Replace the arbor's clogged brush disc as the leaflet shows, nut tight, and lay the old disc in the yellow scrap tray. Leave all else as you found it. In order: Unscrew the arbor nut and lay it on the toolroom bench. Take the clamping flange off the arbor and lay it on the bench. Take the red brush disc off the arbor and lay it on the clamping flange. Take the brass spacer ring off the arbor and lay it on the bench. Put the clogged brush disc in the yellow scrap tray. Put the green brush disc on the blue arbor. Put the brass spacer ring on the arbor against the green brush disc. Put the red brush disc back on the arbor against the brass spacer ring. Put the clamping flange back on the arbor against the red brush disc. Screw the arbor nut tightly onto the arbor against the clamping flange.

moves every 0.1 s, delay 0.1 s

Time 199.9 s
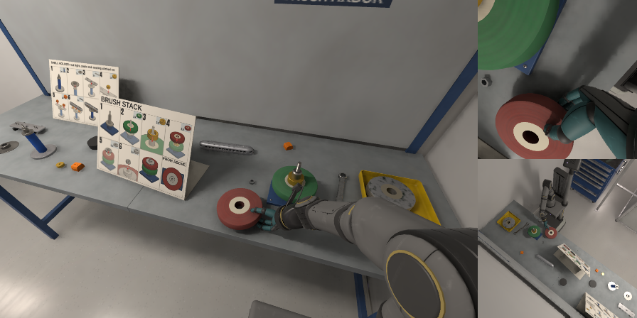C543 R512646342419526552522597486023t513523603i518559605m504560604e547551266 E516543

R503476501509500513500t502523491
R507465502506502509500t502524491
R512456503503504505500
R520448505500508502500
R527444508499512499500
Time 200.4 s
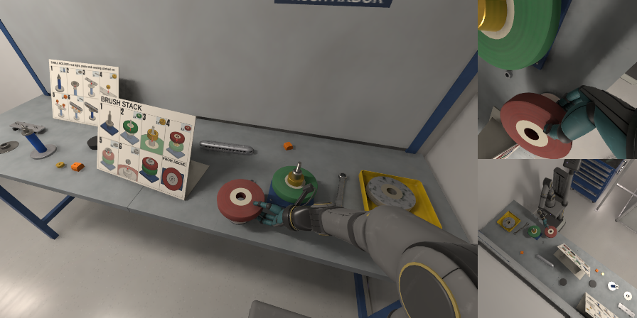C543 R513635343417507556506600496022t513523604i517558605m504559605e547550260 E516543

R532443509499514499500
R534443510499515499500
R536447511498515499500
R539453512498515499500
R544466514498515499500
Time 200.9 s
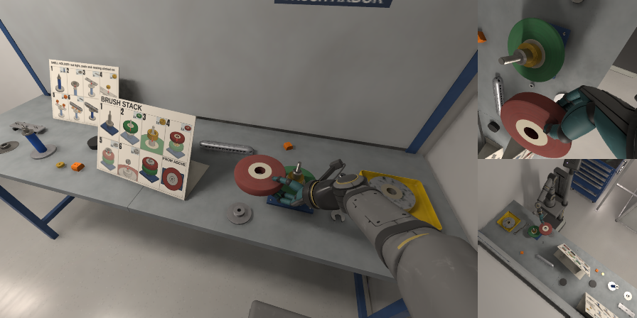C543 R526611347430509570507600493022t513523604i517558605m504559605e542549243 E516543

R550479516499515499500
R556492518499515498500
R557501518499514498500
R541503513499510499500
hold
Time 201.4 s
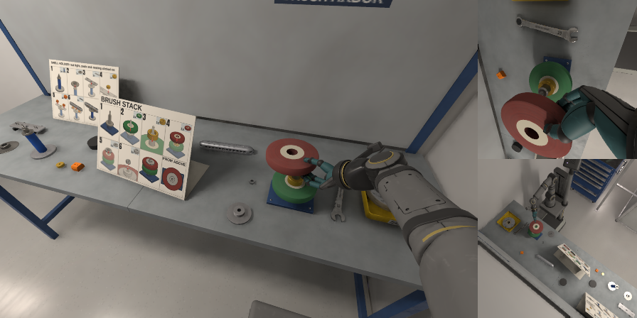C543 R548603354447514584507599489022t513523604i517558605m504559605e543549246 E516543

R505500502
hold
R501500500501500500500
R501499500
R501499500
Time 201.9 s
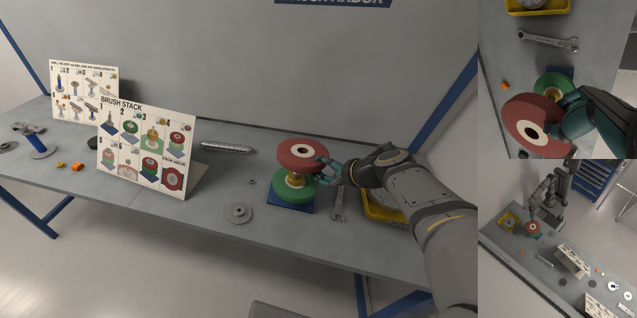C543 R553603356451514586507599487022t513524604i517558605m504559605e544549248 E516543

hold
R500499501501500501500
R500502500
R500506500500500500500
R500513499500500499500
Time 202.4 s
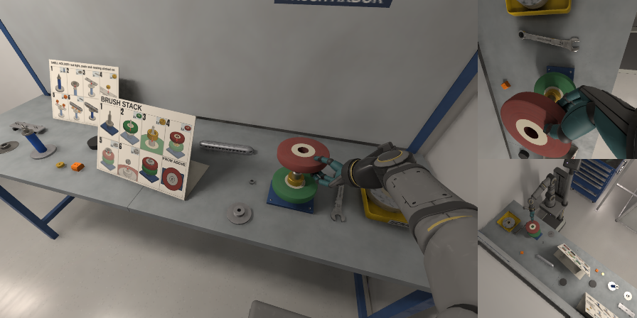C543 R553603356451514586507599488022t513523604i517558605m504559605e544549248 E516543

R500521500
R500528500500500499500
R501532500
R501531500
R501526499
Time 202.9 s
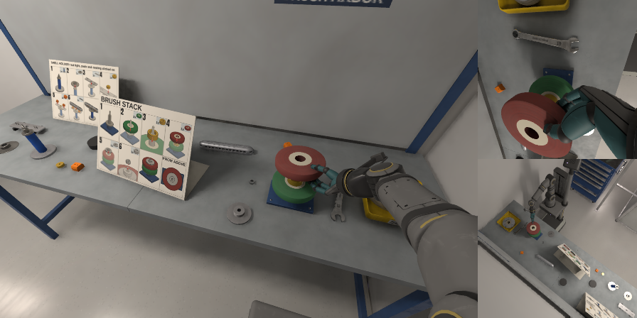C543 R553613356451515586509599487022t513524604i517558605m504559605e546549250 E516543

R501521500
R501518500
R501514500
R501508499
hold
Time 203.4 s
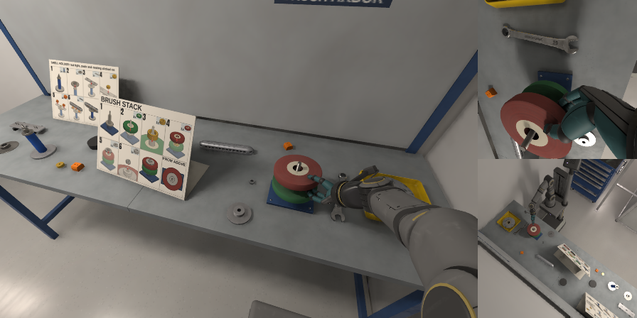C543 R553623356451515586509599488022t513523604i518558605m504559605e548549255 E516543

hold
hold
hold
R501500500499500500500t500513496i500492498m500496499
R501499501498500499500t500501500i500499500m500499500
R500499501496500498500t500499500i500501500m500501500
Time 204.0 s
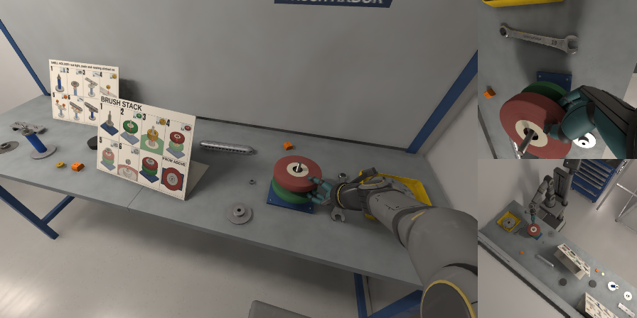C543 R553624356451516586509599487024t513523604i518559605m504559605e548549255 E516543

R500499501495500497500t500499500i500501500m500502500
R500499501492500496500t500498500i500502500m500502500
R500499501490500495500t500497500i500502500m500502500
R501499499489500495500t500489500i500509500m500508500
R504499495491500495500i500510500m500509499
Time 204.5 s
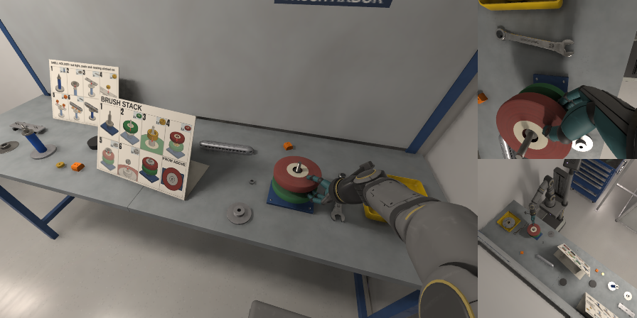C543 R553624356452527584514596477031t513520604i518563605m503563605e548549255 E516543

R509500486494500497500t500493500i500509500m500508499
R513500478i500503500m500503500
R512502474501497498500i500497500m500498500
R507503474505492495500i500495500m500496500
R497507476510484491500m500497500
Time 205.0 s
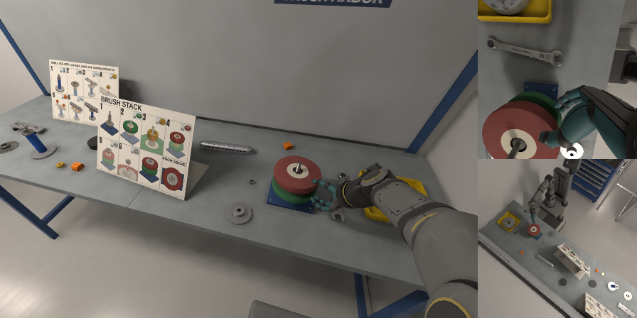C543 R557624348452534581519594472046t513511604i518570605m503570605e546549252 E516543

R488510478513478488500
R481512481515474485500
R479511483516473484500
R477509486517472484500
R476507490517471484500
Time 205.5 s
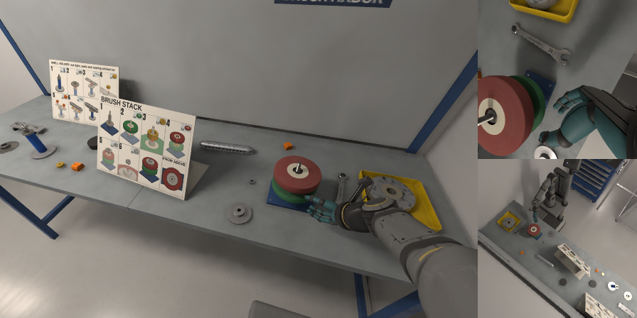C543 R550628339433530568542591501044t513511604i518568605m503568605e543549244 E516543

R473505495517471484500
R471503499517471484500
R469501503517472484500
R469500505517472484500
R468499507517472484500
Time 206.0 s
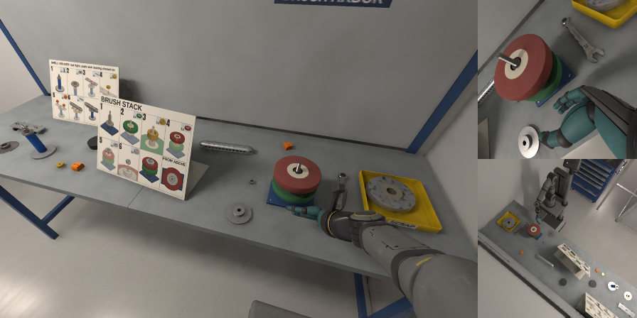C543 R535630337416535541552571547044t513511604i518568605m503568605e544549244 E516543

R468499507517472485500
R468499508517471485500
R469501508517471485500
R471502511518472484500
R473505513518472484500
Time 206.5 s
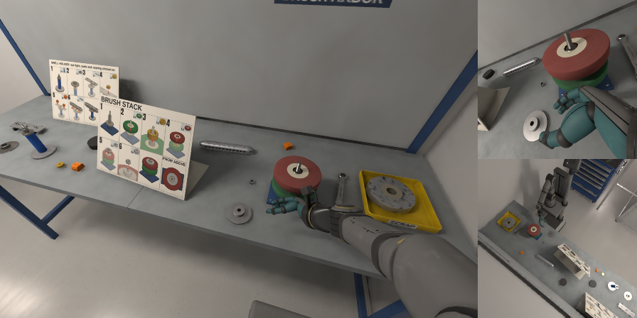C543 R521631339414548514538544582044t513511604i518568605m503568605e546549250 E516543

R476508517518472484500
R478511519517472484500
R481513522517472484500
R482515523517472485500
R483516524517472485500
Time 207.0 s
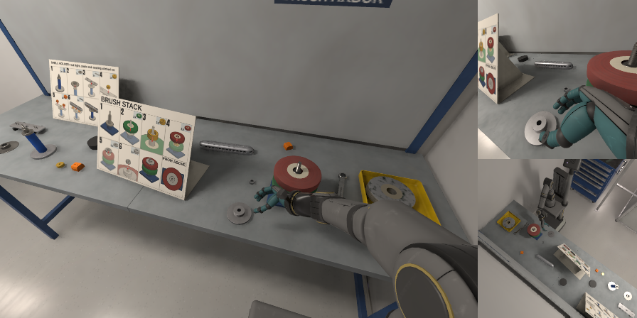C543 R513635346424565496509517598044t513511604i518568605m503568605e546550261 E516543

R485516523516474485500
R490511516512482489500
hold
R499501502
hold
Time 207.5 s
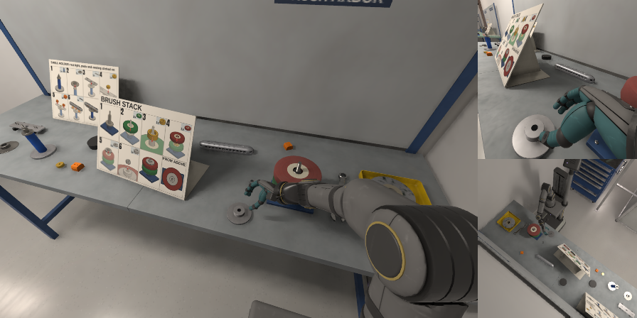C543 R508641353439578489482500598044t513511604i518568605m503568605e547554274 E516543

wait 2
Rt500498501i500503501m500496499
Rt500491501i498510501m500483491
Rt500484500i497517500m501472475
Rt500482499i496517498m501476467
Rt500487498m502487469
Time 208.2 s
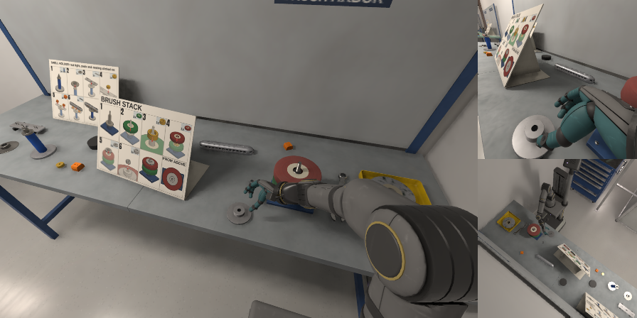C543 R508641353438578489482500598049t513503605i516578606m504550594e547554274 E516543

Rm501495485
Rm500498494
R501500500m500499496
Rt500502501i499497501m500500497
R499504498500499499500t500508501i499492501
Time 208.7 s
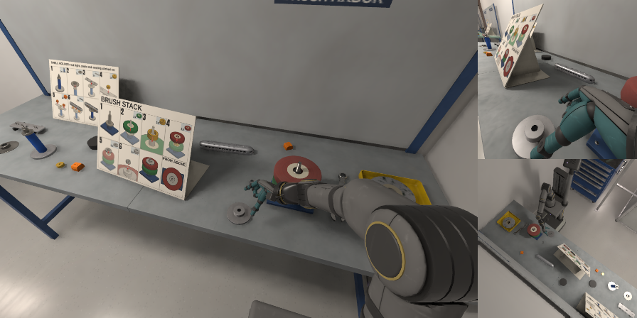C543 R508641353438578489482500598060t513490603i513588604m505536565e547554274 E516543

R496508496500499497500t500511501i500488501
R493512495501499496500t500511500i500489500
R491513495501499496500t500509500i500496499
R490515496t500501500i500499500
R488516496t500505500i501489500m500500498
